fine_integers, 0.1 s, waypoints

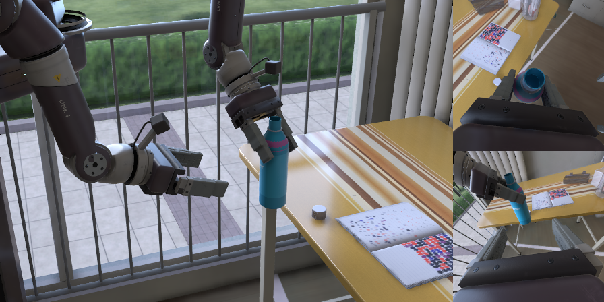R 392 237 185, 33 87 -37, 92 -38 -7, 94. L 434 394 184, 71 -11 -70, -17 -99 -2, 53. Camera 1047 -470 720, -58 68 -45, 76 65 0
39207,23695,18471,-18199,-11566,-11787,9400,43357,39409,18436,28374,-2451,12009,5325

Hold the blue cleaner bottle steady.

38920,28734,14741,-16339,-12145,-12525,9400,42086,35243,18333,27794,-3821,11787,4556
